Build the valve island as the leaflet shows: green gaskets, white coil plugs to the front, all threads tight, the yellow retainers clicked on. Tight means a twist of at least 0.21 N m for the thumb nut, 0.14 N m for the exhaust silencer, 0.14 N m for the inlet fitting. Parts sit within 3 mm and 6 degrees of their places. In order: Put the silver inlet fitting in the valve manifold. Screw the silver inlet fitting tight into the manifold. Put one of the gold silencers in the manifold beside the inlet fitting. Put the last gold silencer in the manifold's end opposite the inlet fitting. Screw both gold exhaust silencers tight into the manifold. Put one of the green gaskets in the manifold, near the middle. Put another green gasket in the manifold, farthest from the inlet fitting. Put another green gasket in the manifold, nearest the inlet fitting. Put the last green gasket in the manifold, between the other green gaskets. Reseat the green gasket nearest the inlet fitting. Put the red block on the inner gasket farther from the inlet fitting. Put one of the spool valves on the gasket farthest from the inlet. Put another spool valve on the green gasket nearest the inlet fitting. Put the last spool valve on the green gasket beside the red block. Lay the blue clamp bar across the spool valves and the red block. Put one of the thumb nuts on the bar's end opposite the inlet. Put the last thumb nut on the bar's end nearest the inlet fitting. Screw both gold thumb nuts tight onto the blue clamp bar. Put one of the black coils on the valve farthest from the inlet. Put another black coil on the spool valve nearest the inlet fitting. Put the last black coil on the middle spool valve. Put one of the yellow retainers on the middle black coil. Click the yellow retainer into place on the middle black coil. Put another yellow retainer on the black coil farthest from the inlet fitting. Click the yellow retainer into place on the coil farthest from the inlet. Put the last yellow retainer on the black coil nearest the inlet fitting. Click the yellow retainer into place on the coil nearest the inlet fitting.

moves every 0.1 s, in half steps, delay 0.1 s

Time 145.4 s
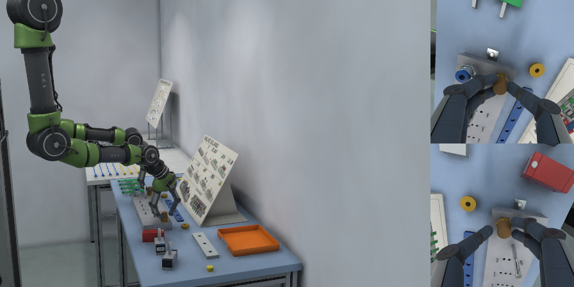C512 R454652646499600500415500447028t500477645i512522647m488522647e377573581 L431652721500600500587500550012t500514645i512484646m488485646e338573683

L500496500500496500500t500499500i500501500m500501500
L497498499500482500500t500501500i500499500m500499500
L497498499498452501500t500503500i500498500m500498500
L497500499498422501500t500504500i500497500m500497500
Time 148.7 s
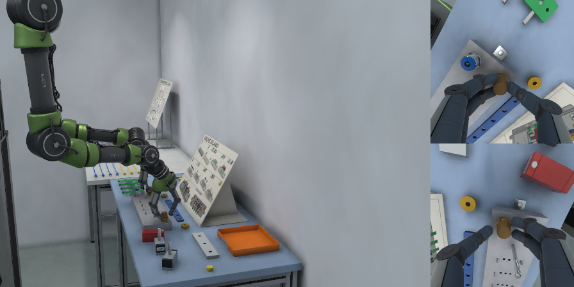C512 R454652646499600500415500447028t500477645i512522647m488522647e377573581 L431652722500600500562500579011t500514644i512485646m488486646e340573684

L500496500500500500500t500477488m500519491
Lt500474486i500523489m500522490
hold
L499496498500502500500
L499496498500518500500
L499496498500534500500t500477488i500522490m500520491
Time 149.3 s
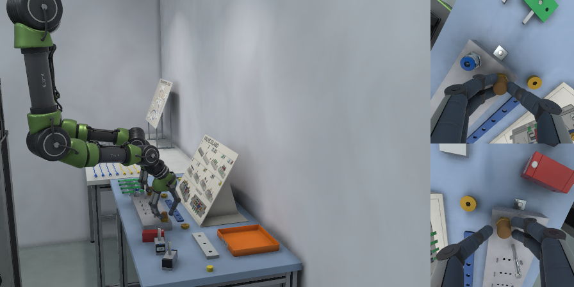C512 R454652646499600500415500447028t500477645i512522647m488522647e377573581 L431652722500600500562500578011t500514644i512485646m488486646e340573684

L499496498501548497500t500482492i500517493m500515494
L499496498501550497500t500483492
L500496500501536497500t500480490i500519491m500517492
Lt500482492i500517493m500515494
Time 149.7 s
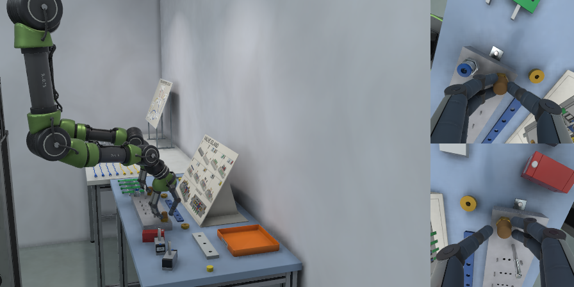C512 R454652646499600500415500447028t500477645i512522647m488522647e377573581 L431652721500600500581500559011t500514644i512485646m488486646e338573683

Lt500481491i500518492m500516493
Lt500478489i500520491m500519492
Lt500476487i500523489m500521490
Lt500480490i500518492m500517493
L500496500500498500500t500493497i500506498m500506498
Lt500501500i500499500m500499500
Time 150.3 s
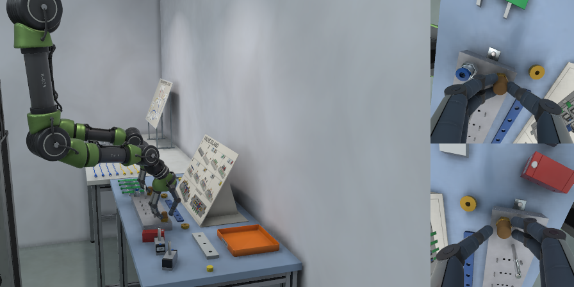C512 R454652646499600500415500447028t500477645i512522647m488522647e377573581 L431652721500600500583500555012t500514644i512485646m488485646e338573683

L499496498500496500500t500502500i500498500m500498500
L497498499500490500500t500504500i500497500m500497500
L495500498500462500500t500504500i500497500m500497500
L496500500500430500500t500506501i500496500m500495500
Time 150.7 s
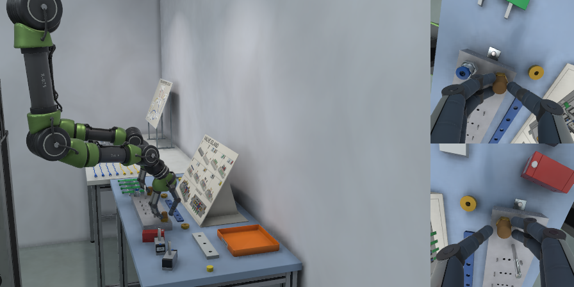C512 R454652646499600500415500447028t500477645i512522647m488522647e377573581 L431652722500600499579500561019t500518644i512481647m488482646e338573683

L497500499500406500500t500505501
L498498501501396502500
L498498501501392502500m500499500
L498498501501398502500t500501500
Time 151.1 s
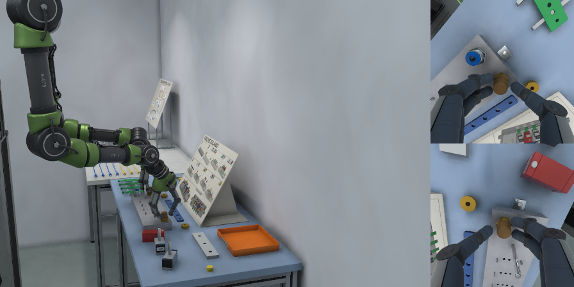C512 R454652646500600500415500447028t500477645i512522647m488522647e377573581 L430652722500600499532501595027t500522645i512478647m488478647e344573685

L498498501503428501500
hold
hold
L497498499500498500500
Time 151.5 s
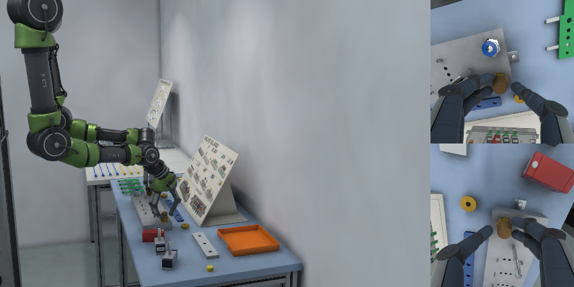C512 R454652646499600500415500447028t500477645i512522647m488522647e377573581 L430652722500600500500500600028t500523645i512478647m488478647e349573686

hold
hold
Lt500497500i500504500m500504500
L499500498498502501500t500489500i500512500m500512500
hold
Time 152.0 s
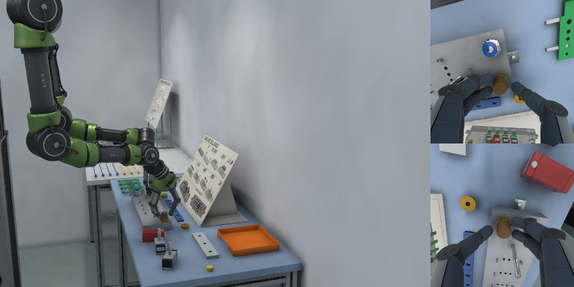C512 R454652646499600500415500447028t500477645i512522647m488522647e377573581 L430652722500600500500500600025t500521645i512479647m488479647e349573686

L498498496500504500500t500494498i500506498m500505498
L497498499t500487493i500512494m500511495
L497500499500506500500t500477486i500520489m500518490
L498498501500518500500t500479488i500517492m500516492
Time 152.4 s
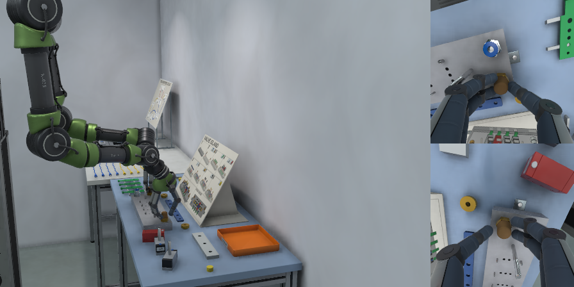C512 R454652646499600500415500447028t500477645i512522647m488522647e377573581 L430652722500600500502500600013t500515644i512485646m488486646e348573686

L500496500500532500500t500482492i500516494m500515494
R497498499 L499496498502544499500
L499496498501550497500t500479490i500518492m500517493
L499496498499554498500t500482492i500516494m500515495
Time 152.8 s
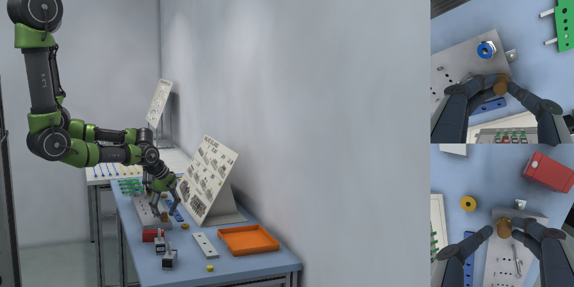C512 R454652646499600500415500447028t500477645i512522647m488522647e377573581 L430652722500600500521500598012t500514644i512485646m488486646e345573685

L500496500500556500500t500480491i500517493m500515494
L500496500502556499500t500477489i500519492m500518492
L500496500502552499500t500480491i500517493m500516493
L500496500501536497500
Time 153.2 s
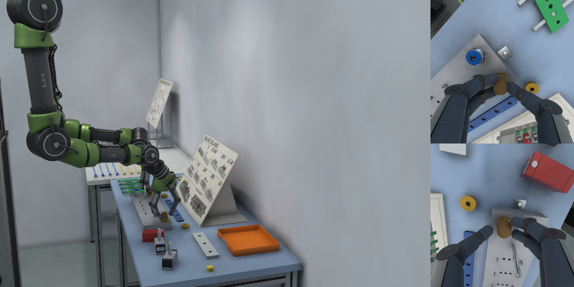C512 R454652646499600500415500447028t500477645i512522647m488522647e377573581 L431652722499600500552501585011t500514644i512485646m488486646e341573684

Lt500478489i500520492m500518492
Lt500475486i500522490m500521490
Lt500480490i500518492m500517493
Li500519492m500517492
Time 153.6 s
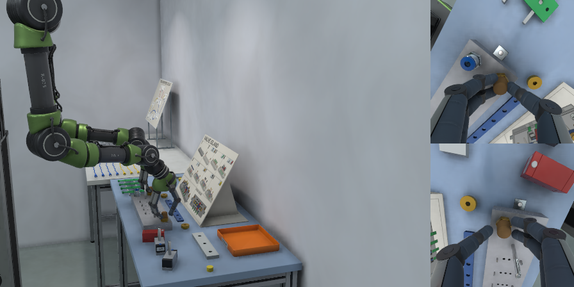C512 R454652646499600500415500447028t500477645i512522647m488522647e377573581 L431652722500600500562500579011t500514644i512485646m488486646e340573684

L500496500500502500500t500476487i500522490m500521490
L500496500500518500500t500474485i500523489
L499496498500534500500
L499496498502548499500m500522490
L499496498501548497500t500477488i500521491m500520491
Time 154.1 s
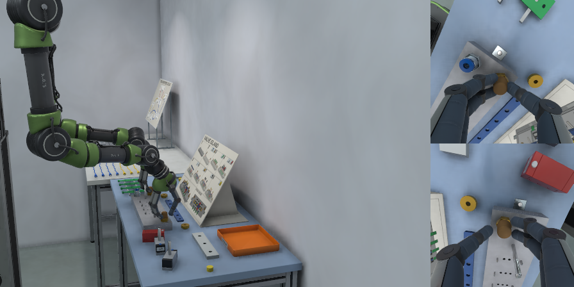C512 R454652646499600500415500447028t500477645i512522647m488522647e377573581 L431652721499600499571501570011t500514644i512485646m488486646e339573684

L500496500501534497500t500480490i500519492m500517492
Lt500477488i500521491m500520491
L500496500500506500500t500480490i500519492m500518492
Lt500477488i500521491m500520491
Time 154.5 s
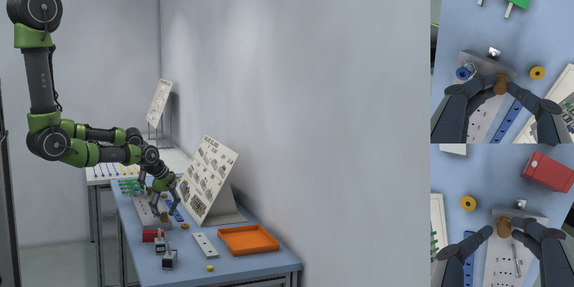C512 R454652646500600500415500447028t500477645i512522647m488522647e377573581 L431652721500600500583500556011t500514644i512485646m488486646e338573683

Lt500475486i500523489m500522489
hold
Lt500480490i500518492m500517492
Lt500493497i500506498m500506498
L498496501502498499500t500501500i500499500m500499500
L497496499502496499500t500502500i500498500m500498500
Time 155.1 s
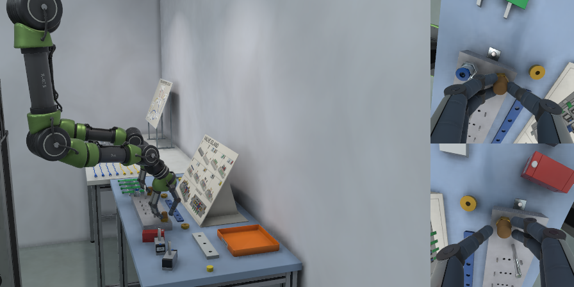C512 R454652646499600500415500447028t500477645i512522647m488522647e377573581 L431652721500600499583501555013t500515644i512484646m488485646e338573683

L497498499500490500500t500503500i500497500m500497500
L496498500498462501500t500504500i500497500m500497500
L496500500498430501500t500506501i500496500m500495500
L497500499500404500500
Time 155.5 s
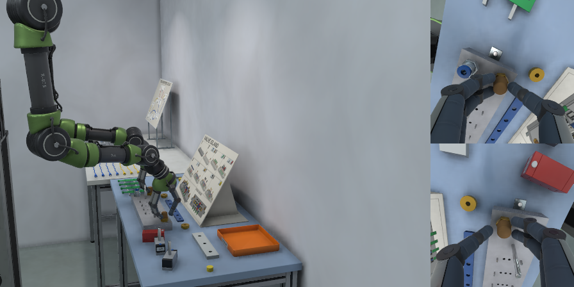C512 R454652646499600500415500447028t500477645i512522647m488522647e377573581 L430652721500600499571501570021t500519644i512480647m488481647e339573684

L498498501502396499500t500504501
L498496501503392501500
L498498501503398501500
L500498500503428501500
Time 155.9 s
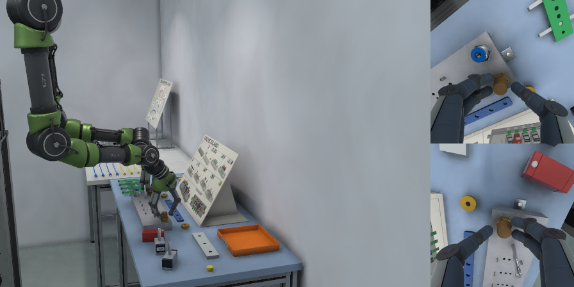C512 R454652646499600500415500447028t500477645i512522647m488522647e377573581 L430652722500600499516501599027t500523645i512478647m488478647e346573686

hold
L497498499
hold
L497498499498500501500
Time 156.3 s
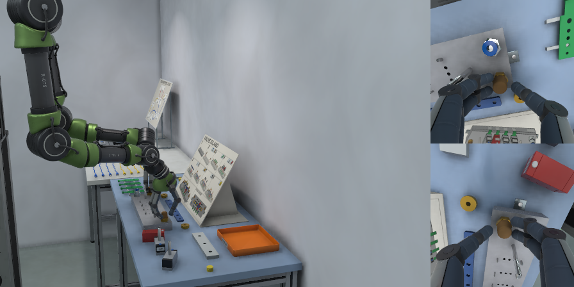C512 R454652646499600500415500447028t500477645i512522647m488522647e377573581 L430652722500600500500500600028t500523645i512478647m488478647e349573686

hold
hold
L499500498t500497501i500504500m500504500
L498500496500502500500t500489501i500512500m500512500
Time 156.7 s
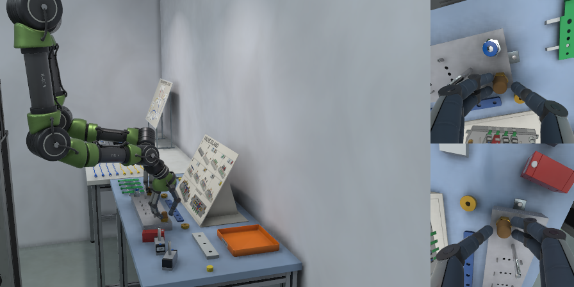C512 R454652646499600500415500447028t500477645i512522647m488522647e377573581 L430652722500600500500500600027t500522645i512478647m488478647e349573686

Lt500494500i500505500m500506500
Lt500492497i500507498m500506498
L498498501500502500500t500486492i500512494m500511495
L498498501500506500500t500482491i500515494m500513494
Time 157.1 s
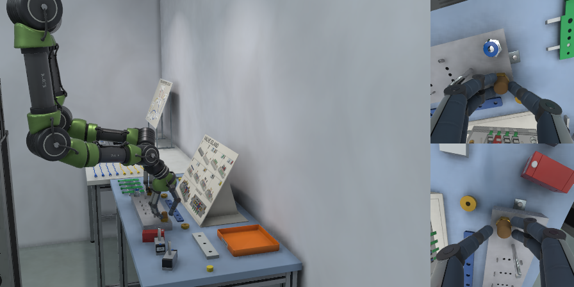C512 R454652646499600500415500447028t500477645i512522647m488522647e377573581 L430652722500600499501501600013t500516645i512485646m488485646e349573686

L498498501502518499500t500482491i500514494m500513494
L499496498502534499500t500482491i500517493m500515494
L499496498502546499500t500482492
L500496500500552500500t500479490i500519492m500517493
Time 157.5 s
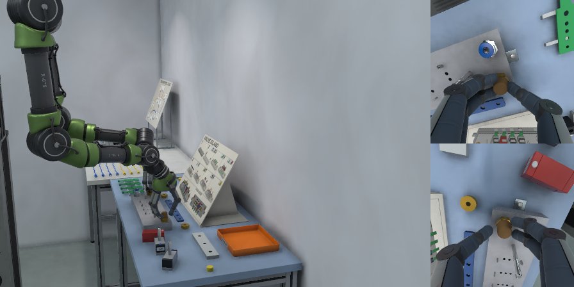C512 R454652646499600500415500447028t500477645i512522647m488522647e377573581 L430652722500600500518500598012t500514644i512485646m488486645e346573686

L500496500499554498500t500482492i500516494m500514495
L500496500499554498500t500481491i500517493m500515494
L499496498501554497500t500478489i500520492m500518493
L500496500502552499500t500476487i500522490m500520491
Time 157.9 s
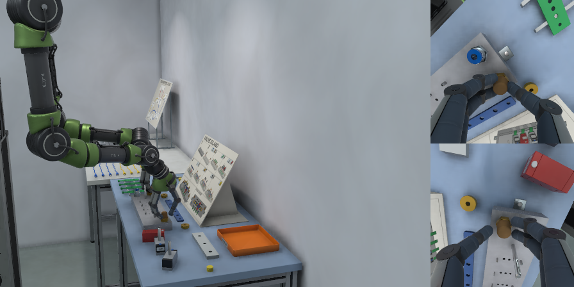C512 R454652646499600500415500447028t500477645i512522647m488522647e377573581 L431652722500600499548501588011t500514644i512485646m488486646e342573685

L500496500502536499500t500478489i500520491m500518492
Lt500481491i500517493m500515494
Lt500478489i500520491m500518492
Lt500476487i500522490m500520491
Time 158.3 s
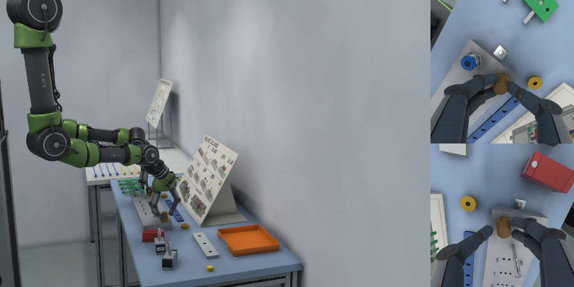C512 R454652646499600500415500447028t500477645i512522647m488522647e377573581 L431652721500600500562500579011t500514644i512485646m488486646e340573684

Lt500474486i500523489m500521490
L498496501499502498500
L498496501499518498500
L500496500500534500500t500475486
L500496500502548499500
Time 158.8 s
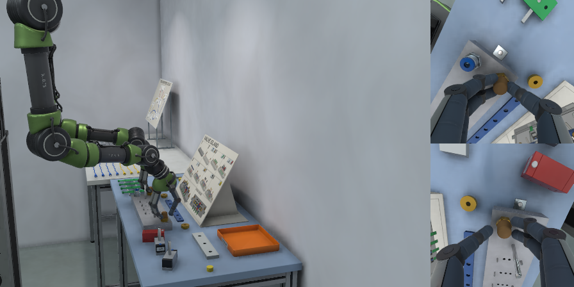C512 R454652646499600500415500447028t500477645i512522647m488522647e377573581 L431652721500600499568501573011t500514644i512485646m488486646e339573684

L500496500502548499500
L500496500501534497500
L500496500501518497500
hold
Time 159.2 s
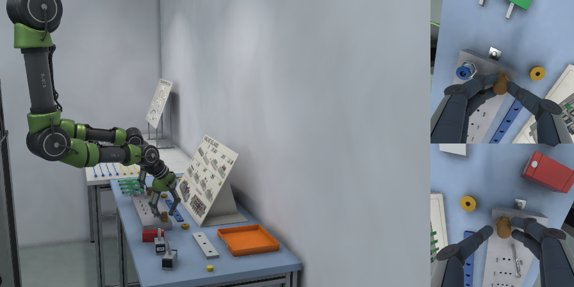C512 R454652646499600500415500447028t500477645i512522647m488522647e377573581 L431652721500600500583500556011t500514644i512485646m488486646e338573683

hold
hold
L499498498500500500500
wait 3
L498498501t500478489i500520491m500519491
L498496501502498499500t500491496i500509497m500508497
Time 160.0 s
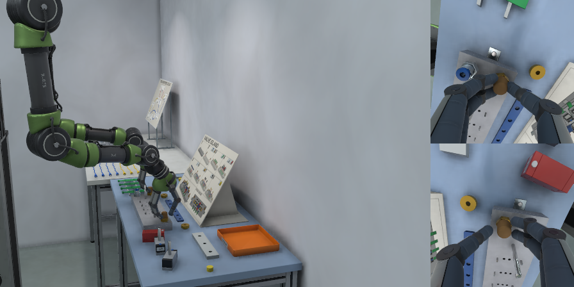C512 R454652646499600500415500447028t500477645i512522647m488522647e377573581 L431652721500600499583501555011t500514644i512485646m488486646e338573683

L498496501502496499500t500501500i500499500m500499500
L498496501500490500500t500502500i500498500m500498500
L498496501500462500500t500503500i500497500m500497500
L496498502500430500500t500504500i500497500m500497500
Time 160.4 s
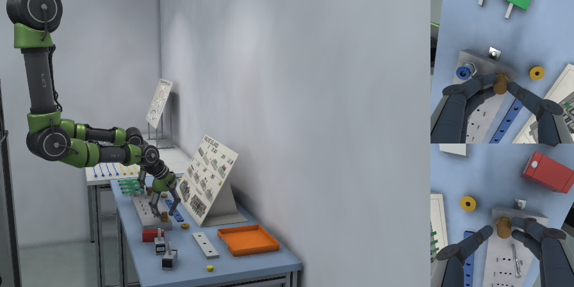C512 R454652646499600500415500447028t500477645i512522647m488522647e377573581 L431652721500600499579501561017t500517644i512482646m488483646e338573683

L496498500500406500500i500497500m500497500
L498498501500396500500m500497500
L500498500502392499500t500502501i500498500m500497500
L498500501503398501500t500503501i500498500
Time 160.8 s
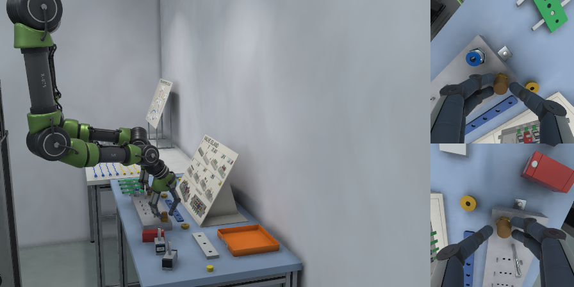C512 R454652646500600500415500447028t500477645i512522647m488522647e377573581 L430652722500600499531501595023t500520644i512480646m488480646e344573685

L498498501503428501500m500498500
hold
Lt500501500
Lt500501500
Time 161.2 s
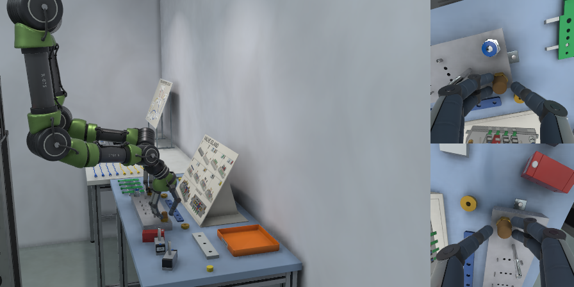C512 R454652646499600500415500447028t500477645i512522647m488522647e377573581 L430652722500600500500500600027t500522645i512478646m488478646e349573686

hold
Lt500497500i500504500m500503500
Lt500489500i500512500m500511500
L498500496498502501500i500511500
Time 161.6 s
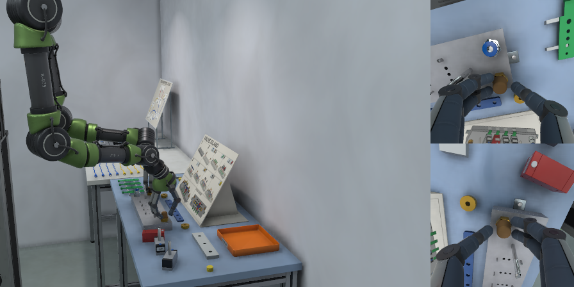C512 R454652646499600500415500447028t500477645i512522647m488522647e377573581 L430652722500600500500500600021t500520645i512481647m488481646e349573686

Lt500495498i500504498m500504499
Lt500488493i500511494m500509495
L498500501500502500500t500479487i500516491m500514492
L498498501500506500500t500483492i500512495m500511495
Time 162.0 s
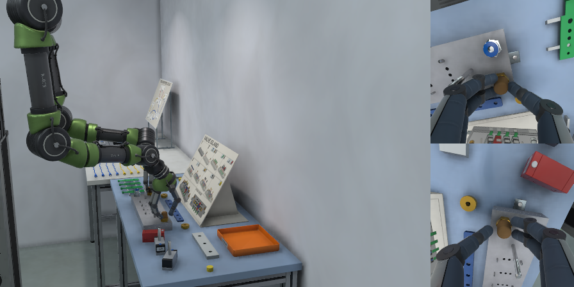C512 R454652646499600500415500447028t500477645i512522647m488522647e377573581 L430652722500600499501501600012t500515643i512485645m488486645e349573686

L497496499500518500500t500482492i500515495m500513495
L499496498502532499500
L499496498502544499500
L499496498501552497500t500480490i500517493m500516494
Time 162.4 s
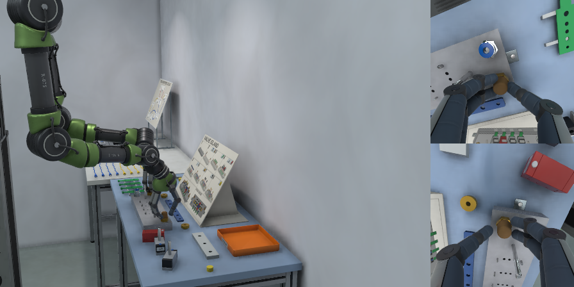C512 R454652646499600500415500447028t500477645i512522647m488522647e377573581 L430652722499600500517500599012t500514643i512485646m488486645e346573686

L499496498499554498500t500483492i500515494m500513495
L499496498499556498500t500481491i500516493m500514494
L499496498502554499500t500478489i500518492m500516493
L500496500502552499500t500481491i500516493m500514494
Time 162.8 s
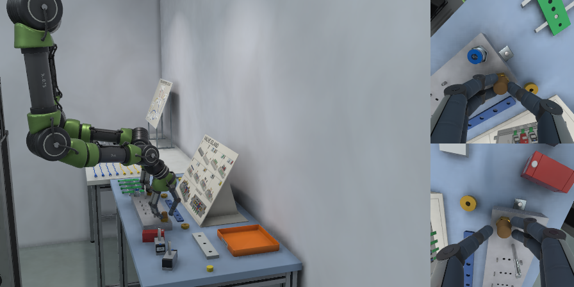C512 R454652646499600500415500447028t500477645i512522647m488522647e377573581 L431652722499600499548501588011t500514643i512485646m488486645e342573685

L500496500502536499500t500478489i500518492m500516493
Lt500476487i500520491m500519492
Lt500475486i500522490m500520491
Lt500480490i500517493m500516493
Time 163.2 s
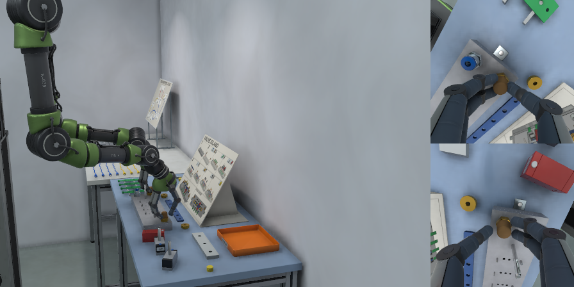C512 R454652646499600500415500447028t500477645i512522647m488522647e377573581 L431652721499600500562501579011t500514643i512485646m488486645e340573684

hold
Rt500503500i500496500m500495500 Lt500476487i500520491m500519491
Rt500511500i500488500m500489500 Lt500475486i500522490m500520491
R497498499499502498500i500489500
Rt500506498i500495498m500494498
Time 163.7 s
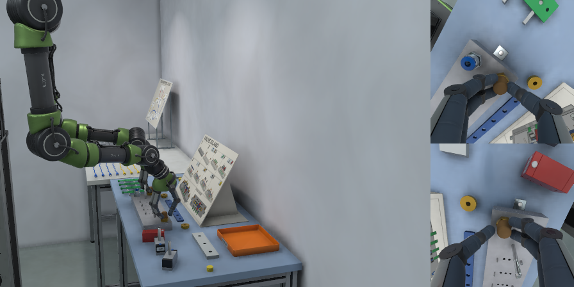C512 R454652646500600500415500447015t500484646i512515647m488516648e377573581 L431652721499600500561501579011t500514643i512485646m488486645e340573684

Rt500513493i500489494m500488494
R500498500500502500500t500523486i500482490m500480489
R500496500502508499500t500525486i500481491m500480490
R500496500502536499500m500480490
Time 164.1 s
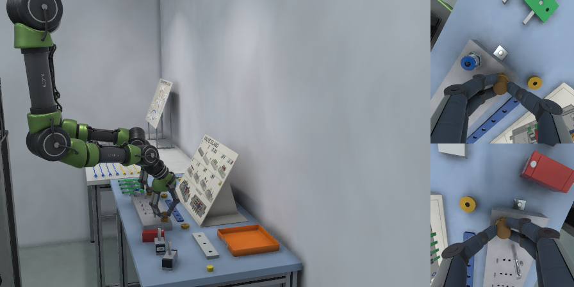C512 R454652646500600500414500449011t500486643i512514645m488514646e377573581 L431652721499600500561501579011t500514643i512485646m488486645e340573684

R497496499500568500500t500525486i500479491m500477490
R497496499500596500500
R499496498500614500500 Lt500476487i500521491
R499496498499622498500 Lt500477488i500520491m500519491
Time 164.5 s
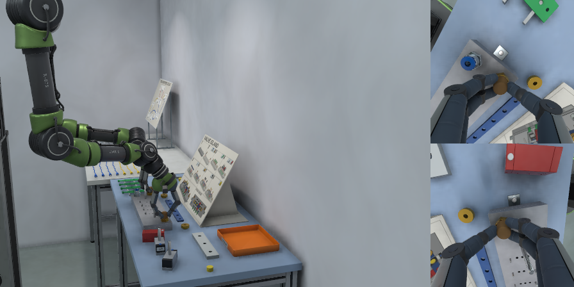C512 R454652645499600500400499495011t500485644i512513645m488514646e380573584 L431652721499600500561501579011t500514643i512485646m488486645e340573684

R499496498499624498500 Lt500475487i500522491m500520491
R499496498499612498500
R499496498499592498500
R499496498499576498500 Li500522490
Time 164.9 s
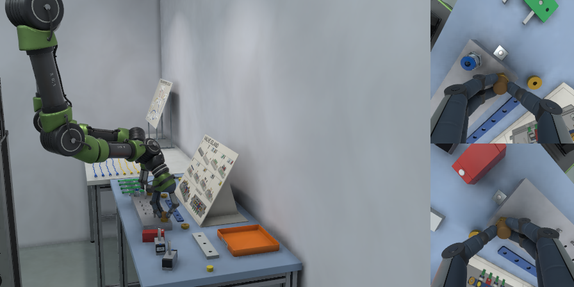C512 R454652645500600501419499558011t500486643i512513646m488514646e386571592 L431652722499600500561501579011t500514643i512485646m488486645e340573684

R499496498499568498500
R499496498500566500500
R499496498498564501500
R497496499498564501500
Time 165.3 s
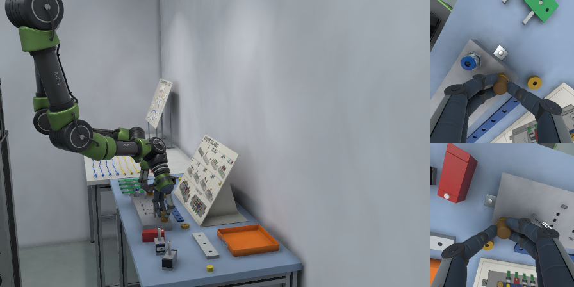C512 R454652645500600501448499585011t500486643i512513646m488514646e391570597 L431652722499600500561501579011t500514643i512485646m488486645e340573684

R497496499498564501500
R497496499500566500500
R497496499500566500500
R497496499500566500500
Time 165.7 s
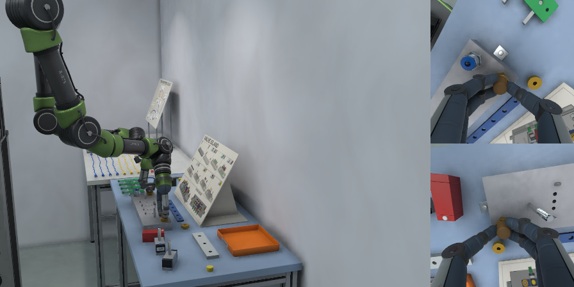C512 R454652645500600501484499599011t500486643i512513646m488514646e395568602 L431652722499600500561501579011t500514643i512485646m488486645e340573684

R497496499498564501500
R497496499498566501500
R497496499498564501500
R499498498500500500500 L499498498500500500500
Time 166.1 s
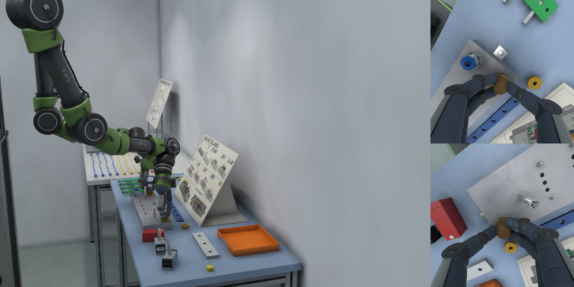C512 R453652645500600500522500597011t500486644i512513646m488514646e400566605 L431652722499600500561501579011t500514643i512485646m488486645e340573684

hold
hold
hold
R497498499
